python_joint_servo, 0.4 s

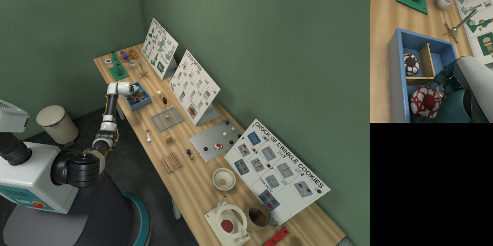R joints 49 -14 66 -9 -74 -3, 682 -98 65, 1 0 -100, 99 15 1, 31, tips 15 15 124, 15 76 126, 6 44 63, -10 42 56, -22 42 51. Torso joints 295. Base. Camera -223 -578 1072, 60 8 -80, 14 -99 0
arm.servo_j([0.863, -0.242, 1.148, -0.158, -1.285, -0.046])
arm.gripper.move(0.031)
arm.move_thumb(0.015, 0.015, 0.124)
arm.move_index(0.015, 0.076, 0.126)
arm.move_middle(0.006, 0.044, 0.063)
arm.move_ring(-0.010, 0.042, 0.056)
arm.move_little(-0.022, 0.042, 0.051)
torso.move(0.295)
base.move(0.000, 0.000, 0.000)

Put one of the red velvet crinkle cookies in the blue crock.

arm.servo_j([0.833, -0.234, 1.093, -0.155, -1.201, -0.042])
arm.gripper.move(0.016)
arm.move_thumb(0.014, 0.025, 0.123)
arm.move_index(0.016, 0.066, 0.124)
arm.move_middle(0.006, 0.045, 0.063)
arm.move_ring(-0.010, 0.043, 0.056)
arm.move_little(-0.022, 0.042, 0.050)
